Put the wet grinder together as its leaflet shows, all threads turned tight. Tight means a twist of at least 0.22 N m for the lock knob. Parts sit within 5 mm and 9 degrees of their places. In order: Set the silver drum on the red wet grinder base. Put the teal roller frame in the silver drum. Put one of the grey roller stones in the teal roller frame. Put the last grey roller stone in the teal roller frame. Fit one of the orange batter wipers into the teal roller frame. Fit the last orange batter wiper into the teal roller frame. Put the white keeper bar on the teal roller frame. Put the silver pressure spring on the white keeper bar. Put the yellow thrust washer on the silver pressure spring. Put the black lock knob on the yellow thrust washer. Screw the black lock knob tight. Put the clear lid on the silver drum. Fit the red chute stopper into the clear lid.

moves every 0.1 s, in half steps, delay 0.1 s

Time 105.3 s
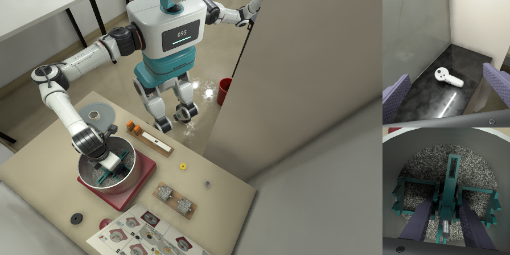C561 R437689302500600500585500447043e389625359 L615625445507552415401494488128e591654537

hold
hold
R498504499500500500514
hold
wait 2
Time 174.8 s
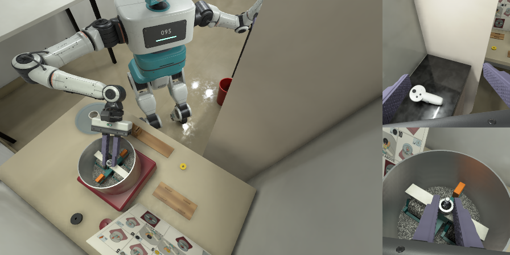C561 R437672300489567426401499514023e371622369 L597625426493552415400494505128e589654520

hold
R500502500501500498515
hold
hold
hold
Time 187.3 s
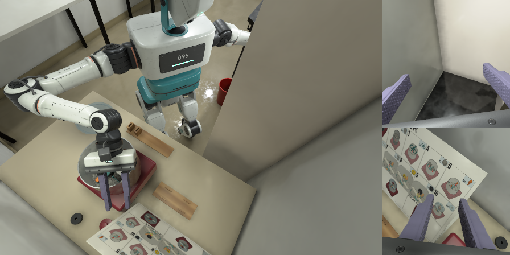C561 R458653262509567427401499487044e383619338 L617625387493552415400494505128e608654483

hold
hold
hold
hold
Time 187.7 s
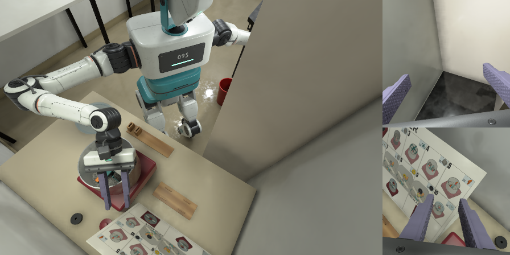C561 R458653262509567426401499487044e382619339 L617625388493552415400494505128e608654483

R489500499501492503514
R480502495502482508500
R469502494504474514500
R465502492504468514500
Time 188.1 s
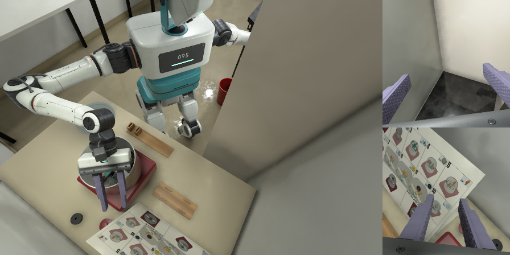C561 R455653262513569428403495478044e380620341 L617625388493552415400494505128e608654483

R464504491504466514500
R463506493503466515500
R464510494505466516500
R466516495505466516500
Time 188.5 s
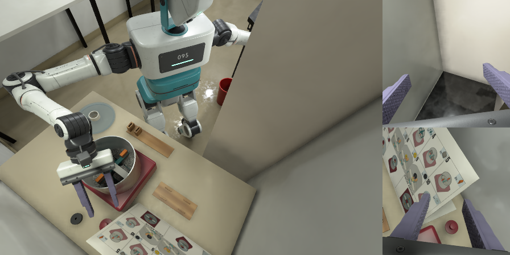C561 R447654260522573435412486455058e374623348 L617625388493552415400494505128e608654483

R471524495505466516500
R472530496503466515500
R472532496503466515500
R471534498505468516500
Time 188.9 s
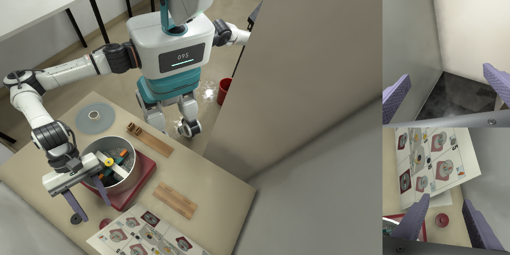C561 R441659259528577443426479436058e372624351 L617625388493552415400494505128e608654483

R474534497505468516500
R474536497505466516500
R471536498505466516500
R471534498503466515500
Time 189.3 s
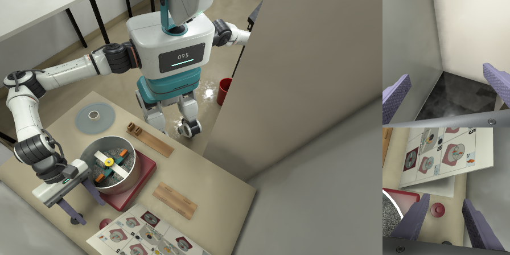C561 R434667258532583455450474417058e372625351 L617625388493552415400494505128e608654483

R473534499503466515500
R471534498504466518500
R471534498504466518500
R472534496503466515500
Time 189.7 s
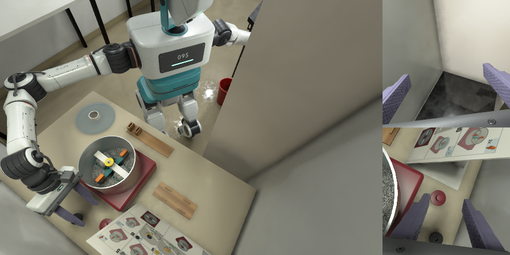C561 R428675258532588465477472407058e373625349 L617625388493552415400494505128e608654483

R470534497503468515500
R470534497505468516500
R470534497505466516500
R471534498505466516500
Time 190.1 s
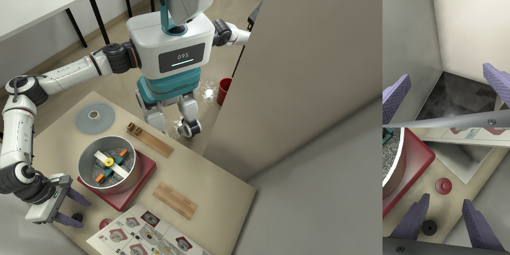C561 R422682257529593476504474404058e376624345 L617625388493552415400494505128e608654483

R470534497505466516500e522494478
R468532496503466515500e523494476
R468532496503468515500e521498479
R470532497505468516500e524502477
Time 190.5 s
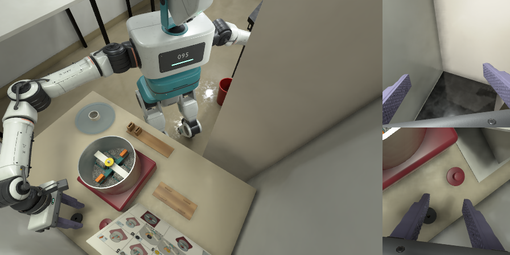C561 R416689257524596485528478406058e381624340 L617625388493552415400494505128e608654483

R470532497504466518500e525502475
R468534496502466517500e523500479
R468534496503466515500
R468532496505468516500
